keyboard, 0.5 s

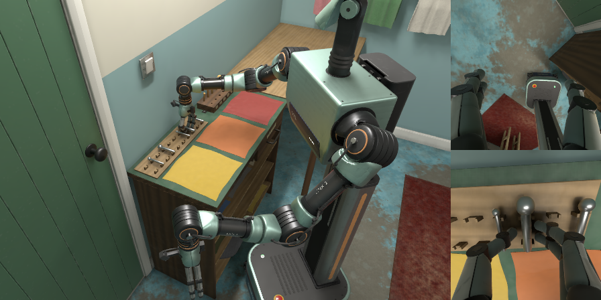R -178 995 1308, 0 100 0, 45 0 89, 28, tips 0 -23 146, 12 22 147, -12 22 147. L -94 934 520, 0 100 0, -24 0 97, 126, tips 0 75 145, 12 -74 147, -12 -74 147. Base. Camera 1828, 0 66 75, 100 -1 0

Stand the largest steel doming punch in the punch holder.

R> f1 x11 thumb 0 5 0 index 0 -5 0 middle 0 -4 0
